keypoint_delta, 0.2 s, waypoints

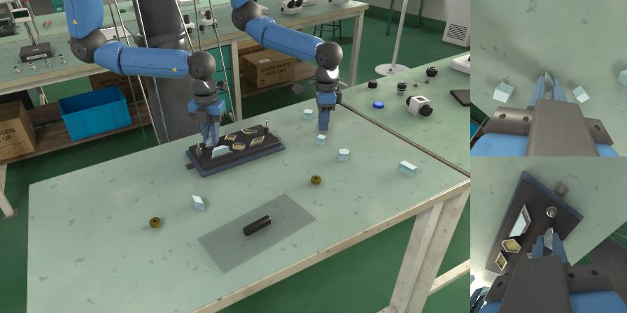R -111 543 880, 0 100 0, -94 0 33, 18. L 238 573 971, 0 100 0, -10 0 -100, 18. Base. Camera 596, -4 57 82, 100 7 0

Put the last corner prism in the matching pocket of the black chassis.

R500500500512501496487500504 L500500500502500517498500483 B500500500
